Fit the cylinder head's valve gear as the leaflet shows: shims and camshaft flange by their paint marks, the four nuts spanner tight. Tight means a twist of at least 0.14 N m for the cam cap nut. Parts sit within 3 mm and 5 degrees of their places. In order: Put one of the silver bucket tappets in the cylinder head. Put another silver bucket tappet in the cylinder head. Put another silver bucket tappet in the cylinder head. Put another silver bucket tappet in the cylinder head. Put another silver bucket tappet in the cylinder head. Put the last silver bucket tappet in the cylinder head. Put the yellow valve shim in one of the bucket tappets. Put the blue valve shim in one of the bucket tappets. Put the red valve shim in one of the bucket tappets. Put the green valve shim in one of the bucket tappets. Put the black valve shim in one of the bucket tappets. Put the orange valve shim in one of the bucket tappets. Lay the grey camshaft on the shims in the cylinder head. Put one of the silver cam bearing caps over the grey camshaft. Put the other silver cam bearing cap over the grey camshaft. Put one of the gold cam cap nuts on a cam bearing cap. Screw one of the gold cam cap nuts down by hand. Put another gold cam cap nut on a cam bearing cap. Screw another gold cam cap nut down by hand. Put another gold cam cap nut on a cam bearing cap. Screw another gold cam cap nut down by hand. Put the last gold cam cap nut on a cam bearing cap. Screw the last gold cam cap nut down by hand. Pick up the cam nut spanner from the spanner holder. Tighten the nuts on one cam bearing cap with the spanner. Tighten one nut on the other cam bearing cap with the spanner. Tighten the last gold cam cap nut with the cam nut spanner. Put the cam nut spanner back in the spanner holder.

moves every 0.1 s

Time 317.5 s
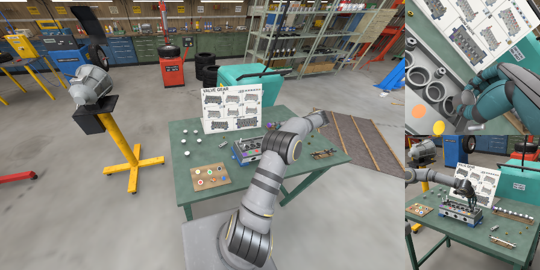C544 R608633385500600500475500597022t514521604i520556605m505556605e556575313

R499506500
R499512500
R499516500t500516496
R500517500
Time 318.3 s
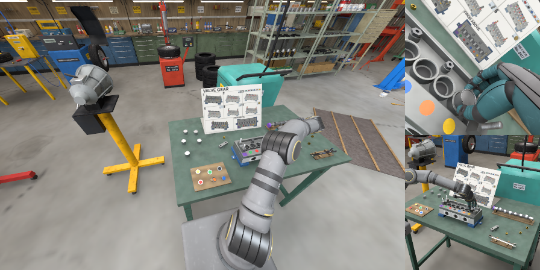C544 R608640385500600500475500597023t514521604i521557605m504556605e557576315

Rt500499500i500501500m500502500
Rt500498500i500502500m500502500
R500500500t500498500i500502500m500503500
Rt500495500i500505500m500507500
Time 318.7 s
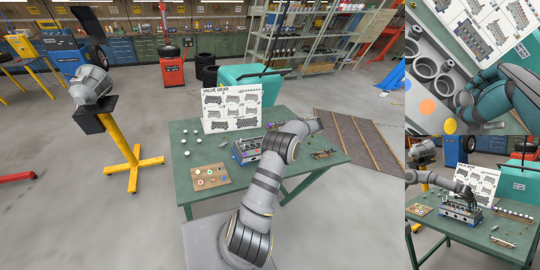C544 R608641385500600500475500597027t514519605i521559605m505558605e557576315

Rt500495500i500505500
Rt499494500i499504500m501504500
Rt499494500
R499498500t499492500i500502500m501501500
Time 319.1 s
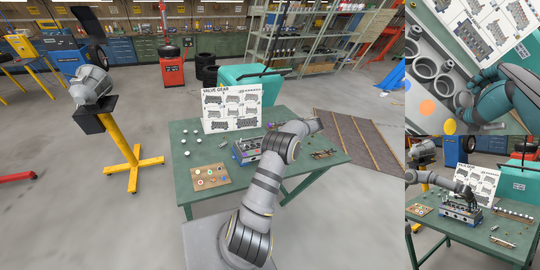C544 R608641385500600500475500597034t513517604i520564605m505564605e557576314

R496490501t499491500m500501500
R489482502i500501500
R472480508t500499500e479486498
R454483513t500502500e469481497
